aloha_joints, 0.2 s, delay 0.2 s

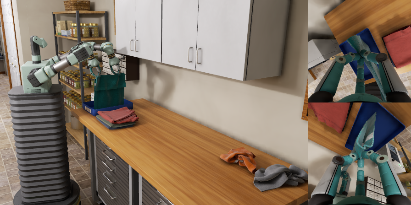R joints 119 15 -92 102 -112 100 125, 489 13 317, 33 8 -94, -36 93 -4, 6, tips 0 -9 147, 12 5 146, -6 8 146. L joints 119 9 -111 62 -105 97 -49, 659 81 316, 34 8 -94, 36 -93 5, 2, tips 0 10 147, -1 -7 144, -10 -2 145. Torso joints 481. Base. Camera 392 -2364 765, 22 94 -28, 97 -23 1
[2.074, 0.163, -1.942, 1.079, -1.835, 1.688, -0.859, 0.02, 0.000, 0.010, 0.147, -0.001, -0.007, 0.144, -0.010, -0.002, 0.145, 2.073, 0.261, -1.611, 1.773, -1.961, 1.753, 2.176, 0.04, 0.000, -0.009, 0.147, 0.012, 0.005, 0.146, -0.006, 0.008, 0.146, 0.481, 0.000, 0.000, 0.000]

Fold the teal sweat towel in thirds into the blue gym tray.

[2.040, 0.305, -1.915, 1.216, -1.814, 1.640, -0.841, 0.12, 0.000, -0.013, 0.133, -0.018, 0.011, 0.126, 0.014, 0.008, 0.128, 2.049, 0.126, -1.642, 1.702, -1.955, 1.789, 2.211, 0.12, 0.000, 0.014, 0.132, -0.015, -0.009, 0.127, 0.016, -0.009, 0.126, 0.481, 0.000, 0.000, 0.000]
